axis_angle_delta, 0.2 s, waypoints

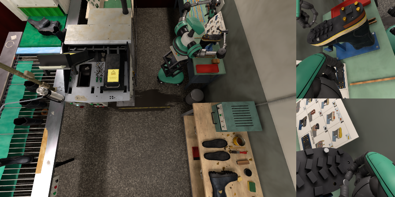R 542 -92 1070, 0 0 -100, 91 42 -1, 3, tips 18 34 106, 18 58 108, 7 45 62, -10 43 56, -22 42 50. L 492 242 1125, -1 24 -97, -2 97 24, 71, tips 15 12 123, 15 -104 124, 6 -43 74, -10 -40 66, -21 -39 59. Base. Camera -930 -908 2448, 11 25 -96, 93 -38 1

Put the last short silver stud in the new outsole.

right position: -0.1 0.5 -0.5; rotation: 0.93 -0.31 0.19 0.3; gripper: 0.0; thumb: 0.1 0.4 -0.2; index: 0.1 -0.5 -0.3; middle: 0.0 0.0 0.0; ring: 0.0 0.0 0.0; little: 0.0 0.0 0.0
left position: 0.0 -0.1 0.0; thumb: 0.0 0.0 0.0; index: 0.1 -0.1 0.0; middle: 0.0 0.0 0.0; ring: 0.0 0.0 0.0; little: 0.0 -0.1 -0.1
base: 0.0 0.0 0.0
